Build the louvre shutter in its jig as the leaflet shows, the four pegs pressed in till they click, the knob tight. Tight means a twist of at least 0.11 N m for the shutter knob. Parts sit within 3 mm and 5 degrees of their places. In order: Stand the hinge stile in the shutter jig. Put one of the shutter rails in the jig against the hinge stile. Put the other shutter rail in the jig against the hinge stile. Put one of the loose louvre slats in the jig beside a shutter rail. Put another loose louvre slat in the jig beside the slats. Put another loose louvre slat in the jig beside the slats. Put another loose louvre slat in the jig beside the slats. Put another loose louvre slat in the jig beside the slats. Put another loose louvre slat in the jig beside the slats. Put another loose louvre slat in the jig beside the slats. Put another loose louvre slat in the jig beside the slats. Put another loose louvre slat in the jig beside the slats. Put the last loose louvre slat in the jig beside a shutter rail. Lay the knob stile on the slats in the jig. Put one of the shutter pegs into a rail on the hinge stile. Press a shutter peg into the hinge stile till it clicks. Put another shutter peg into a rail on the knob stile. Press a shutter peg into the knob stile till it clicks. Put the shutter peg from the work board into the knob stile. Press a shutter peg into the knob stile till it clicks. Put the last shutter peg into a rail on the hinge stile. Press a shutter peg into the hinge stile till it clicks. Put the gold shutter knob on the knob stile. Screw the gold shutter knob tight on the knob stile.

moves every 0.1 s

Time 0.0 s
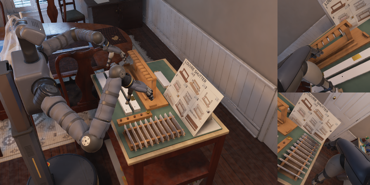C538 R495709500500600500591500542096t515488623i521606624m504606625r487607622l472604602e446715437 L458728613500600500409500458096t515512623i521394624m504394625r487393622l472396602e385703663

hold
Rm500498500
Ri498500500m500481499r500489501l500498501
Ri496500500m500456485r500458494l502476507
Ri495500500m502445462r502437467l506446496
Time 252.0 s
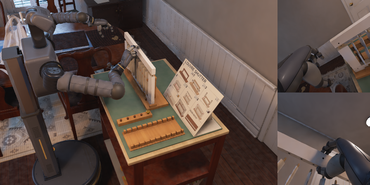C538 R491719633580501559502400500037t515520624i523572625m506572625r490543556l478542551e465719529 L436714691531594515416535457043t515493624i515414625m506457574r490460566l478461559e333698714

R500504500
R500502500
hold
hold
hold
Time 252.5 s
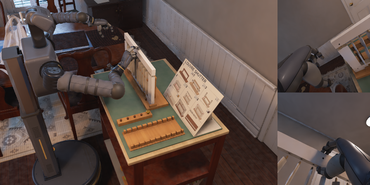C538 R491720633580501559502400500037t515520624i523572625m506572625r490543556l478542551e465719529 L436714691531594515416535458043t515493624i515414625m506457574r490460566l478461559e333698714

R500501499
R500503499499501499500
R500504500
R500503500500500499500
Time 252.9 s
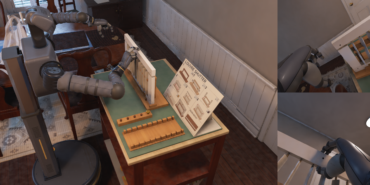C538 R491722633581501559501400501037t515520624i523572625m506572625r490543556l478542551e465720529 L436714691531594515416535457043t515493624i515414625m506457574r490460566l478461559e333698714

R500503500
R500503500
R499503500
R499503500
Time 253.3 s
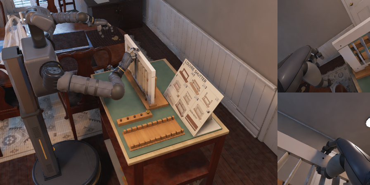C538 R491724633581501559500400500037t515520624i523572625m506572625r490543556l478542551e464721530 L436714691531594515416535457043t515493624i515414625m506457574r490460566l478461559e333698714

R500503500
R500503500
R500502500
hold
R500501500
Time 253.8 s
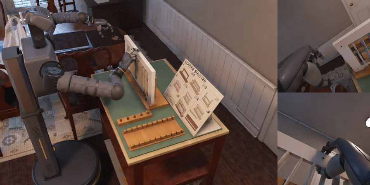C538 R491724633581500559500400500037t515520624i523572625m506573625r490543556l478542551e464721530 L436714691531594515416535458043t515493624i515414625m506457574r490460566l478461559e333698714

hold
Rt502522495i499490498m500490497 Lt500496500i500504500
R500501500t501507499i500496499m500496499 Li500505500
Rt500499500i500501500m500501500 Lt500496500i500505500
Rt500498500i500502500m500502500 Lt500496500i500505500
Rt500497500i500503500m500503500 Lt500496500i500505500
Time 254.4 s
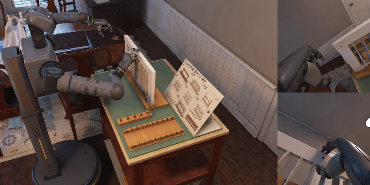C538 R491725633581500559500400500040t515519624i523574625m506575625r490543556l478542551e464722530 L436714691531594515416535458037t515489624i515419625m506457574r490460566l478461559e333698714

Rt500496500i500503500m500503500 Li500505500
Rt500493500i500507500m500507500r500498504l500499503 Lt500497500i500505500
Ri500505500m500505500r500499504 Lt500496500i500505500
Rt500497500i500503500m500503500r500498507l501498506 Lt500496500i500505500
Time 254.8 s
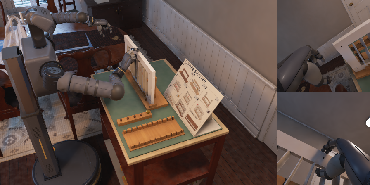C538 R491725633581501559500400500053t515513624i523581625m506581625r490541559l478541553e464722530 L436714691531594515416535457028t515484624i515426626m506457574r490460566l478461559e333698714

Rl501499503 Lt500496500i500505500
Rr500500504 Lt500496500i500505500
Rr500500502l500500502 Lt500496500i500505500
Rr500500502 Lt500496500i500505500
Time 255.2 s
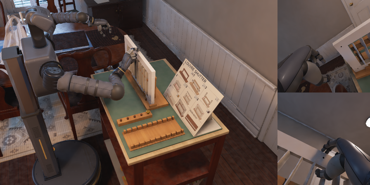C538 R491725633581500559500400500054t515512624i523582625m506582625r490541564l478539556e464722530 L436714691531594515416535457021t515480624i515431626m506457574r490460566l478461559e333698714

Rr500500502 Lt500495500i500506500
Rl501500502 Lt500495500i500506500
Rr500500501 Lt500495500i500506500
Lt499495500i500506500
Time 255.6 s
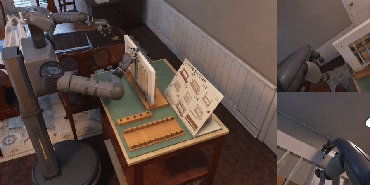C538 R491725633581500559500400500054t515512624i523582625m506582625r490541566l479539559e464722530 L436714691531594515416535458012t515474625i516438626m506457574r490460566l478461559e333698714

Lt500495500i501506500
Lt500495500i501506500
Lt500495500i501506500
Lt500495500i501506500
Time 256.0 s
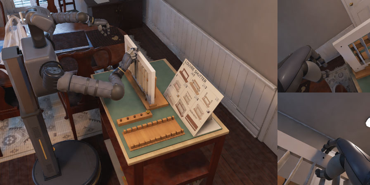C538 R491725633581500559500400500054t515512624i523582625m506582625r490540566l479539559e464722530 L436714691531594515416535458003t515468625i516445626m506457574r490460566l478461559e333698714

Lt500495500i500505499
R499500499 Lt500495500i500503499
R495499498 Lt500495500
R490498496 Lt500494500
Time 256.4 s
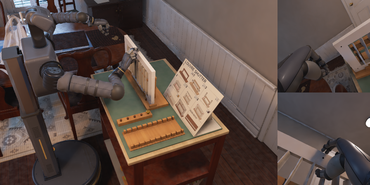C538 R490725633581500559500400500054t515512624i523582625m506582625r490540566l479539559e464722530 L436714691531594515416535457000t515463625i517451625m506457574r490460566l478461559e333698714

R482498493e500500497 Lt500493499
R476500490499500501500e500500494 L501500498t500497499i500501500
R474505490496499504500e500500491 L508498488499503503500i500500501
R477509492494498507500 L515497479499505506500t500496498i500503499
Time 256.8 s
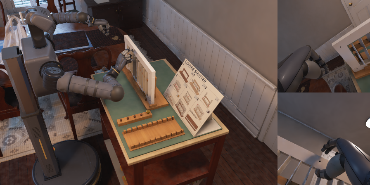C538 R480725629580504559503400503054t515512624i523582625m506582625r490540566l479539559e464722527 L437714689530594514415533459000t515462625i517449625m506457574r490460566l478461559e336698715

R487506495495498505500 L512498484499504505500t501494498i501505498m500500497r500499498l501500498
L505499494r500500497
Lt500496499i500502500m500500497r500500497l500500497
R499499502500500500500 L498500501r500500499l500500499
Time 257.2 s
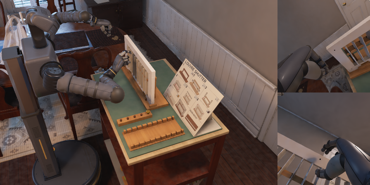C538 R477727628579511560507401508054t515512624i523582625m506582625r490540566l479539559e464722525 L440713684526596512412529461000t515462625i517451625m506457571r490460563l479461557e342697715

Lt500496499i500499500
R500501499499501501500t500504500i500496500m500496500 L503500497500501500500t501495498i501504499m500500499r500499499
R497504498494503504500t500512500i500488500m500488500 L514500482499505504500l500500499
R494507497488505508500t500512500i500488500m500488500 L526499466497510509500m500500498r500499498e545492494
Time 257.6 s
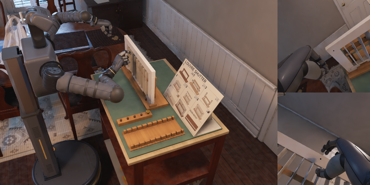C538 R476728628580515558510401511046t515516624i523577625m506577626r490540566l479539559e464722525 L442714682524596511411527464000t515461624i517449625m506457570r490459562l479460557e346697714

R493508496485506509500t500511500i500488500m500488500 L533498458496513511500l500499498e553488490
R495508496484505509500t500503500i500495500m500494500 L534497457496513510500
R495506496484505508500t500503500i500496500 L533497457496513508500i500503499
R495506496484504508500t500501500i500499500e503488502 L533496458496512506500
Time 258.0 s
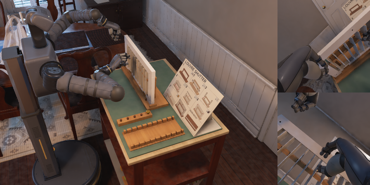C538 R474732626581537545524409532026t515525624i523566625m506566626r490540566l479539559e465719525 L456713663511599501402511481000t515461624i517450625m506457569r490459561l478460555e369692709

R495506496483503508500t500506499i500496499m500496499r500500499e503486503 L533496459497511505500
R496506495483502508500t500502500i500499500m500499500r500499500e503485501 L534496459497510504500i501503499
R497506493483501509500t500505499i500497499m500497499r500500499 L534496459497509503500
R498506492483501509500t500499500i500502500m500502500r500500501 L533496458497508502500
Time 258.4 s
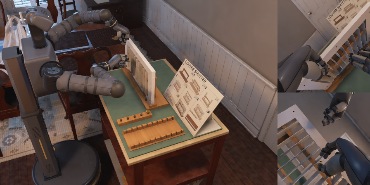C538 R472736623576557531536423553020t515529624i523564625m506564625r490540566l479539559e466713525 L471711645503600495400503496000t515461624i517451625m506457569r490459561l478460555e388690698

R497505492483499508500 L533496458498506501500t500496499i500502499
R497506492483498508500i500502501 L533496459499505501500e533491465
R498506491484497508500 L532497458500503500500t500497499i500501500
R498506491484495508500 L532497457500502499500l501501501
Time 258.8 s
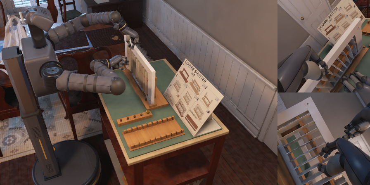C538 R471739619569571516542443571022t515528624i523566626m506566625r490540567l479539559e467706523 L485710627500600493400501504000t514463624i517452625m506457569r490459561l478460555e403687683

R498506490484494509500e500479489 L532499457501501499500i500499500m500500501r500500501
R499505489485493509500r500500499 L531499457502500499500t500496498i500501499
R499505488485491508500 L530501457503498500500m500499500r499500500e522489446
R498506487486490508500 L529502457503497500500m500500499r500500499e516482443
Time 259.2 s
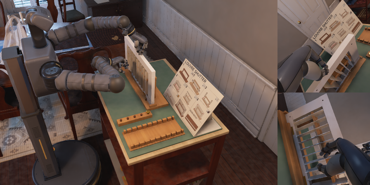C538 R470742614558581505539467586022t515528624i523565626m506566625r490540566l479539559e466698517 L499710609499600496400500504000t514463624i517452625m506456569r490459562l479460556e415684661

R499506486487490508500 L524502463503497499500t501495499r500500499l500499499e510481449
R499506486487489508500 L518501473503497499500t501495499e505486458
R499506486488488508500 L510500487502498499500
R499506486489487508500 Li501499500
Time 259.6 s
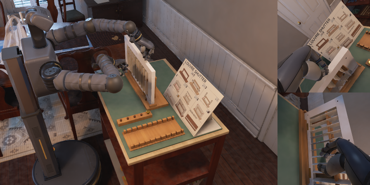C538 R469745607549587497526489596022t515528624i523565626m506566625r490540566l479539559e464692509 L507710596499600500400499501000t514463624i517452624m506456568r490459561l479460555e418678643

R499506485490486507500
R499506484491485507500 Lt500496498
R499507482491485507500 Li500499500
R499507481492484507500
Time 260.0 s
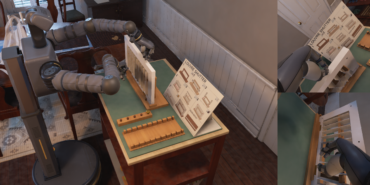C538 R469748600540591494505505600022t515528624i523565626m506566625r490540566l479539559e461689501 L508710597500600500400500500000t514463624i518452625m506456568r490459561l479460555e418678643

R499507481493484507500
R499507481494483507500
R499507480495483507500
R499508478496483506500
